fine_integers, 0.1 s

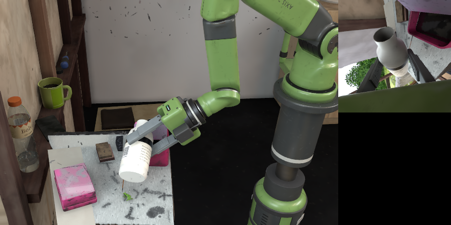R 427 129 89, 83 15 -53, -48 -26 -83, 60. Camera 399 790 608, -5 -84 -54, -100 4 3
42744,12905,8900,-18641,13011,-8897,6018

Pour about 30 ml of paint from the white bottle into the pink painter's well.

42935,12904,8441,-17389,13115,-8029,5687
